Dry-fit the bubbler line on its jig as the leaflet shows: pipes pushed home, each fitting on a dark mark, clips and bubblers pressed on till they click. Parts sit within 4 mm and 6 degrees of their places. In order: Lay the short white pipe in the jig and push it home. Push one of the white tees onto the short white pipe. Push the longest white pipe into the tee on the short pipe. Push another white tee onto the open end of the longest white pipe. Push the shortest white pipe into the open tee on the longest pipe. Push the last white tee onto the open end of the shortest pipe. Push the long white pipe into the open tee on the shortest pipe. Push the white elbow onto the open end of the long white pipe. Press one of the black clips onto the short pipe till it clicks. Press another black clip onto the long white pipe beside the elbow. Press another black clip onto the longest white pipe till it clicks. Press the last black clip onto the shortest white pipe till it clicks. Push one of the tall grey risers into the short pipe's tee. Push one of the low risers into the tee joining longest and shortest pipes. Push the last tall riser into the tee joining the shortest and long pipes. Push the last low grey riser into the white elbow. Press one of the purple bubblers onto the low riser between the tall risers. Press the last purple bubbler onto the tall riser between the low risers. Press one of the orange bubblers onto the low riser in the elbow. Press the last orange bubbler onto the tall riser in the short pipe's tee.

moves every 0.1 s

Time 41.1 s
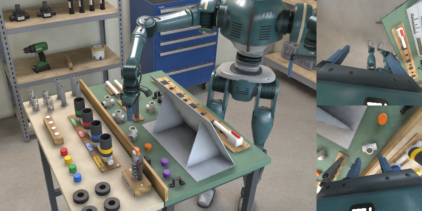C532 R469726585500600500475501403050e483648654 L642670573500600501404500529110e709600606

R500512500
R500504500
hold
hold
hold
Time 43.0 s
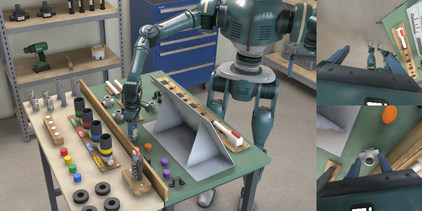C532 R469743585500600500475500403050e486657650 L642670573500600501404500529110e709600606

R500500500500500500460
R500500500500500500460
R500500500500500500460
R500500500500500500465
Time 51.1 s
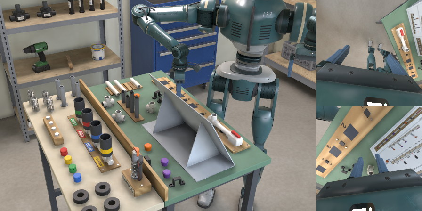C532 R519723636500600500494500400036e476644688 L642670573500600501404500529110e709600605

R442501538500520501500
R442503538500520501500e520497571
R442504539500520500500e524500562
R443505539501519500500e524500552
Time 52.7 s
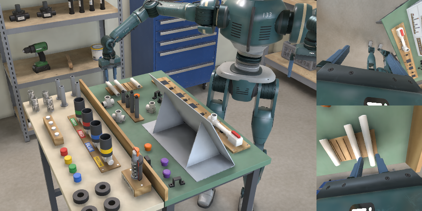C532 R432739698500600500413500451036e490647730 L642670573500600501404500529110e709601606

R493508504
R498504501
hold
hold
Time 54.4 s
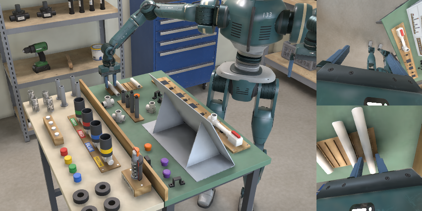C532 R432749699500600500412500452036e486649724 L643670573500600501404500529110e709600606

hold
hold
hold
hold
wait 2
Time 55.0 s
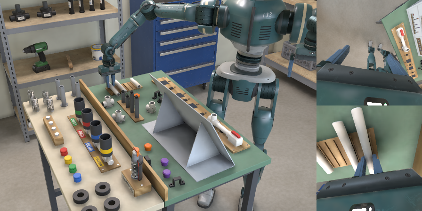C532 R432749698501600500412501452020e486649723 L642670573500600501404500529110e709600606

R501490500
R501477499e509497515
R503464498500498500500e513494521
R505456497500495500500e514492522
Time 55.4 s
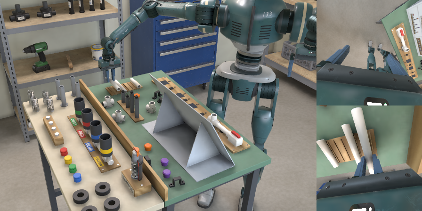C532 R433737698500600500413500450020e489647729 L642670573500600501404500529110e708600605

R509456495501491500500e515491521
R512461493500486499500
R517469489500481499500
R522477487500476499500
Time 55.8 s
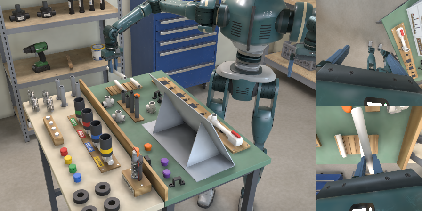C532 R438722695500600501426500432020e494644736 L642670573500600501404500529110e708600605

R525484485500473500500
R527491485500470499500e508499509
R531499482500466499500e506499507
R535505480500462499500e504498504
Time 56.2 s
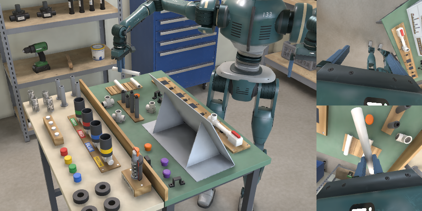C532 R451719688500600501465501406020e498642740 L642670573500600501404500529110e708600606

R538510478500458499500e501497502
R539515477499456499500e498499499
R540518476499456499500e495498495
R542520476500456499500e491499491
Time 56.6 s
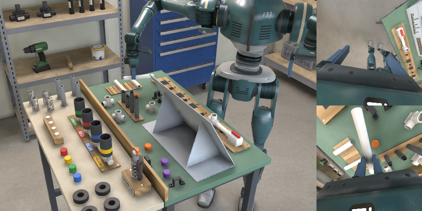C532 R467726678500600501527501404020e497641740 L642670573500600501404500529110e708600606

R544519475500456499500e488500487
R546518473499456499500e485500483
R549516471499457499500e481501476
R552515470500458499500e477501469
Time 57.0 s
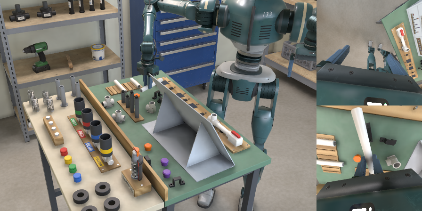C532 R487733666500600501579501439020e491641732 L643670573500600501404500529110e708600605

R554512469500460500500e476503460
R556510468500461499500e475507451
R557506467500465499500
R557503467500468499500
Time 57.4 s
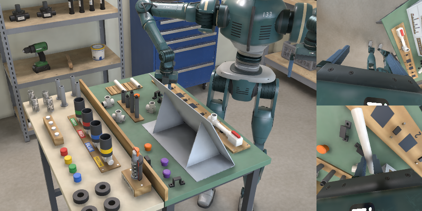C532 R510737652499600501599501489020e480644712 L642670573500600501404500529110e708600606

R558500466500472500500
R558499466500475500500e492513417
R558499465500477499500e502513414
R557501466500477499500e513513414
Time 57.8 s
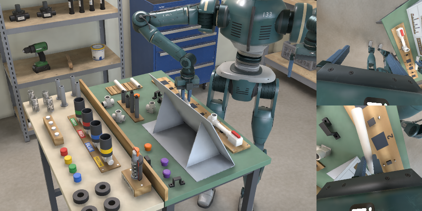C532 R532737639499600501597501522020e477649677 L642670573500600501404500529110e708600606

R553507470500479499500e522515422
R545512474499483500500e525516437
R529515483499489500500e519515462
R515514491499494499500e512510481
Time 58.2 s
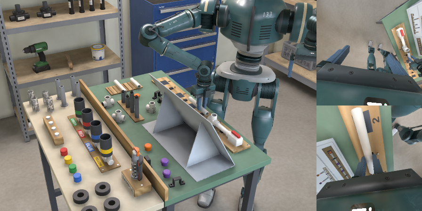C532 R550741629499600500589501546020e486656651 L643670573500600501404500529110e708600605

R504510497500498499500
hold
hold
hold
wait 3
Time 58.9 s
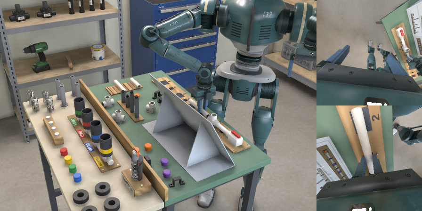C532 R551744628500600500588500547020e487657649 L642670573500600501404500529110e708600605

R502503500499500500500
R503506499498499499500
R505506496
R506503492
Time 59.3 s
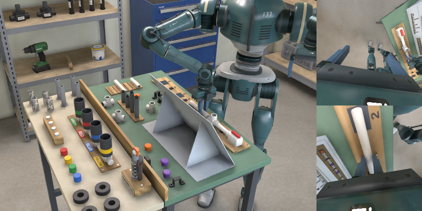C532 R552745628501600499588500548020e488658649 L643670573500600501404500529110e708600605

R507501489
R506501487
R505501489
R504501491
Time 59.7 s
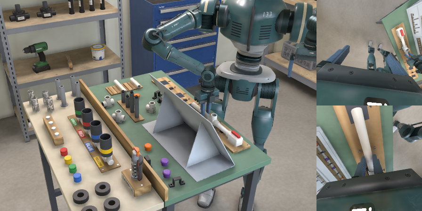C532 R555746623501600499588500548020e491659644 L643670573500600501404500529110e708600605

hold
R501501498
R501501498499500499500
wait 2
R501500499
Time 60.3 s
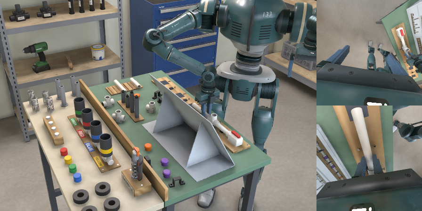C532 R555746622501600499588500548020e491659644 L642670573500600501404500529110e708600605

R500500500499500499516
hold
R500500500499500500500
R500500500
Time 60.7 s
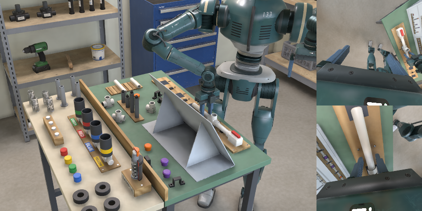C532 R556746622501600498588500548036e491659644 L643670573500600501404500529110e708600605

hold
hold
R499490500500501500500
R496478500500503500514
R487465500500511500500
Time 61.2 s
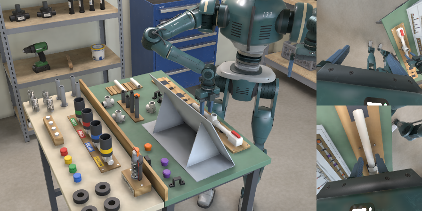C532 R555743622501600498588500547036e489657645 L642670573500600501404500529110e708600605

R475455500500519500500e479472528
R465449501501527500500e476467539
R460446501501532500500
R457446501501535500500
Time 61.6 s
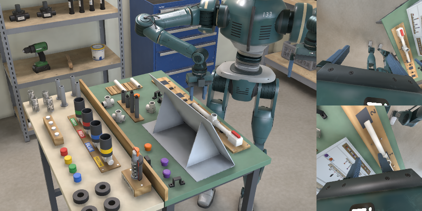C532 R542721622501600498599500512050e480645661 L642670573500600501404500529110e708600606

R455448502501536501500
R454449501501537501500
R453449501501537500500
R451451501501538500500
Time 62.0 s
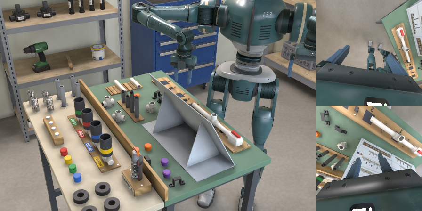C532 R525702623500600498594500467050e476639682 L643670573500600501404500529110e709600606

R449453501501538500500
R451460500501536501500
R453468499501534501500
R455477499501531500500
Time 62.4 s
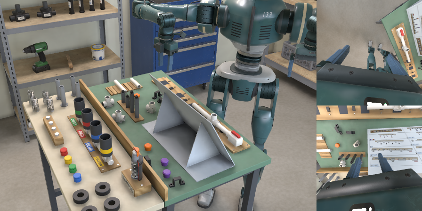C532 R503682623500600499560500420050e476638693 L643670573500600501404500529110e709600606

R457484499500529500500
R456492499500527501500
R456499498500525501500
R456509497501524500500
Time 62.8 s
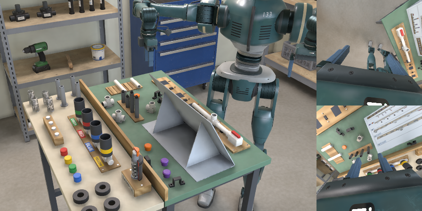C532 R487678623500600500529500404050e477638696 L643670573500600501404500529110e709600606

R455519497500523500500
R455533497500521501500
R454544496500520501500
R458552496500517501500e499501491 Le501500500
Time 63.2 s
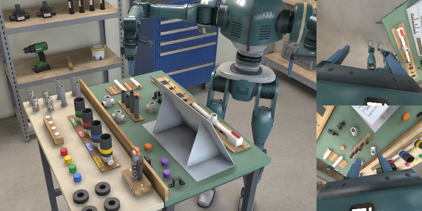C532 R465690622501600500493500400050e477640695 L643670573500600501404500529110e709600606

R464556496500514501500
R471559497499511501500
R478563498500509500500
R485563498499506501500
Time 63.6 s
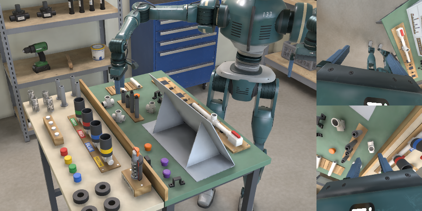C532 R452714621501600501475501403050e476642688 L643670573500600501404500529110e709600605

R492558499499504501500
R497543500
R499527499
R500513499
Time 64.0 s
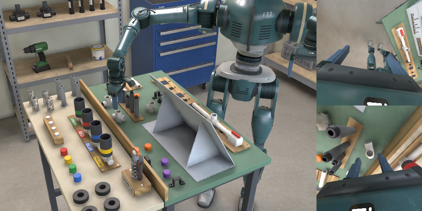C532 R450732620500600500471500404050e476646682 L642670573500600501404500529110e709600605

R501505500
hold
hold
hold
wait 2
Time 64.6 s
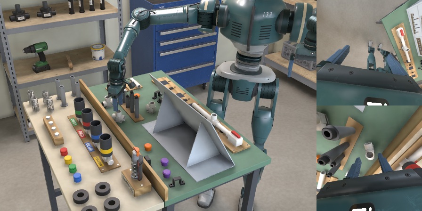C532 R450734620500600500471500404050e476647682 L642670573500600501404500529110e709600605

R500508499
R500516499
R500526499
R500530500500499500500
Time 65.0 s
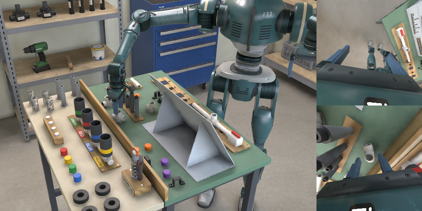C532 R450739620500600500471500404050e477649679 L643670573500600501404500529110e709600605

R501526500
R500517500e502503491
R500508500e501500495
hold
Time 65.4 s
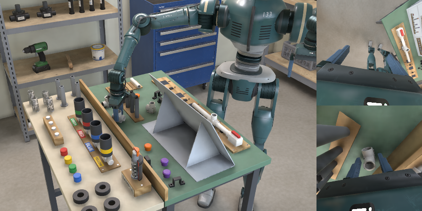C532 R450748620500600500472500404050e477651675 L642670573500600501404500529110e709600605

R500501501
hold
R500500500500500500460
R500500500500500500460
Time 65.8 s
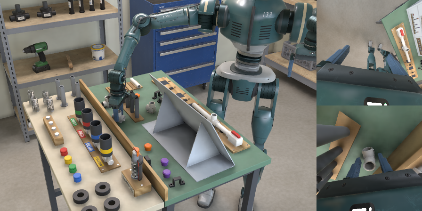C532 R450748620500600500472500404048e477652675 L642670573500600501404500529110e709600605

R500500500500500500460
R500500500500500500462
hold
hold
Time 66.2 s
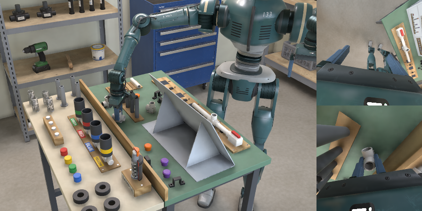C532 R450748620500600500472500404028e478652675 L643670573500600501404500529110e709600605

hold
hold
R500489500
R500475500
R501455499
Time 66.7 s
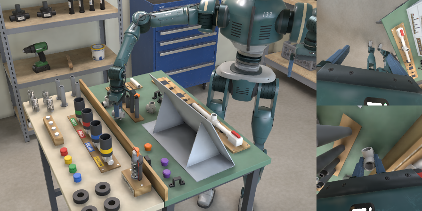C532 R450742620500600500472500404028e477650678 L642670573500600501404500529110e709600605

R503440499501499500500
R505432499501496500500
R508431499501494499500
R512434498500492499500
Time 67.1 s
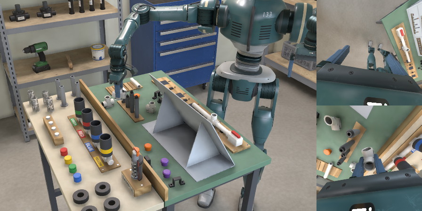C532 R453714619500600500478500402028e476642687 L643670573500600501404500529110e709600605

R516436498500490500500
R520441497501488500500
R523447497501485499500
R529453496501481499500
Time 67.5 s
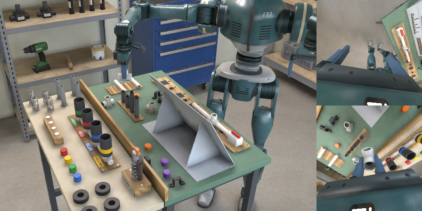C532 R461690618500600500497500400028e476639691 L643670573500600501404500529110e709600605

R534457496500478499500
R539464495500475500500e501490497
R542471495500473500500
R548478494501470499500
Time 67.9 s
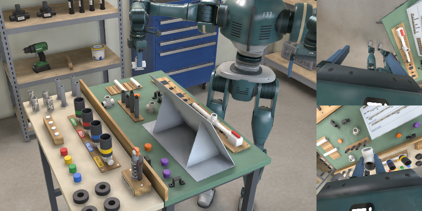C532 R478676616499600500534500406028e476636690 L643670573500600501404500529110e709600605

R553485494501468499500
R558492493500466499500
R560498493500466499500
R561507493501467499500
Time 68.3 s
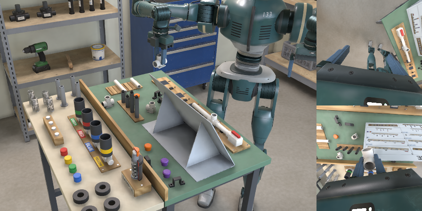C532 R499673614500600500570500429028e477633683 L643670573500600501404500529110e709600605

R561515493500469499500e503494472
R561524494500471499500e505494468
R560531494500473499500e507497463
R557538494500476499500
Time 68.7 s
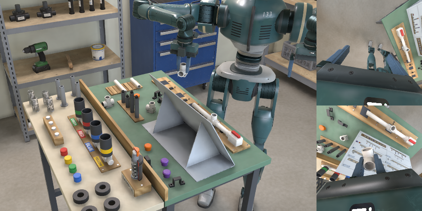C532 R527684611499600501595501469028e479631669 L643670573500600501404500529110e708600605

R554542494500478499500
R553544494500479499500
R553544494500480499500
R551543494499481499500e526515452
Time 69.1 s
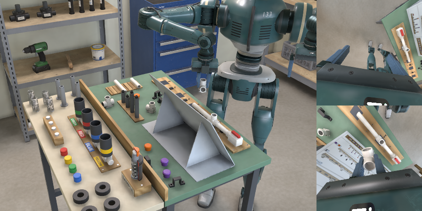C532 R547699609499600501600501495028e486636649 L642670573500600501404500529110e708600605

R545538495499483499500
R532528496499488499500
R520518497500493499500
R509509498500496499500
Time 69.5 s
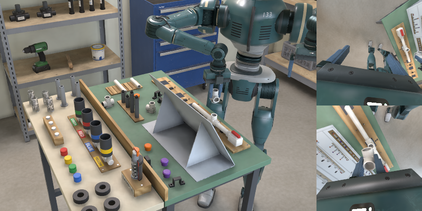C532 R562712607500600501599500515028e494641636 L643670573500600501404500529110e709600606

hold
hold
R500500500
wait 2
B499498497
B496492488
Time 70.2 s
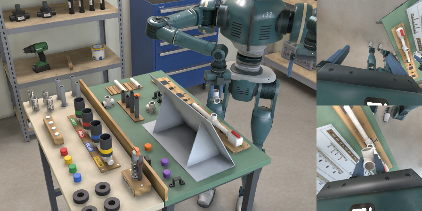C532 R562712607500600501599500516028e495641636 L642670573500600501404500529110e708600605

B491484475
B486477462
B483472454
B481469450
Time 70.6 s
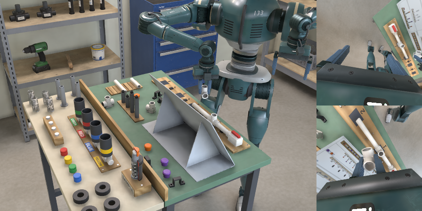C532 R548712620500600501600500506028e484641655 L625670578500600501408500539110e694600604

B482469450
B483472454
B486477462
B490484473
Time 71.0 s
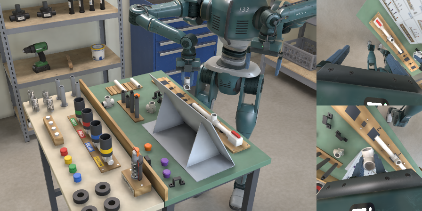C532 R531712640501600500600499492028e472641683 L601670588500600501414500551110e673600604

B495492486
B499496493
B499492488
B497484477
